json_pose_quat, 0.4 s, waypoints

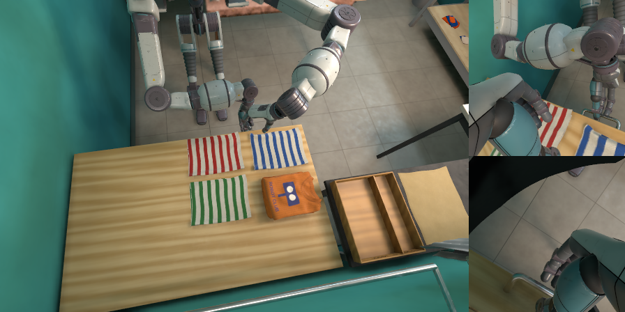R 579 179 702, 85 -1 -53, -53 -1 -85, 28, tips 21 34 153, 30 82 155, 6 82 155. L 692 196 963, 18 1 -98, 56 82 11, 44, tips 21 -26 153, 30 -90 155, 6 -90 155. Base. Camera 1107 -4 1814, -32 8 -94, 16 99 3
{"right": {"position": [0.579, 0.179, 0.702], "rotation": [0.340, -0.619, 0.617, -0.347], "gripper": 0.028, "thumb": [0.021, 0.034, 0.153], "index": [0.030, 0.082, 0.155], "middle": [0.006, 0.082, 0.155]}, "left": {"position": [0.692, 0.196, 0.963], "rotation": [0.083, 0.300, 0.950, 0.029], "gripper": 0.044, "thumb": [0.021, -0.026, 0.153], "index": [0.030, -0.090, 0.155], "middle": [0.006, -0.090, 0.155]}, "base": [0.000, 0.000, 0.000]}

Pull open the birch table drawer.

{"right": {"position": [0.589, 0.180, 0.696], "rotation": [0.337, -0.622, 0.618, -0.342], "thumb": [0.021, 0.034, 0.154]}, "left": {"position": [0.692, 0.197, 0.962], "gripper": 0.043, "index": [0.030, -0.089, 0.155]}, "base": [0.001, 0.000, -0.001]}
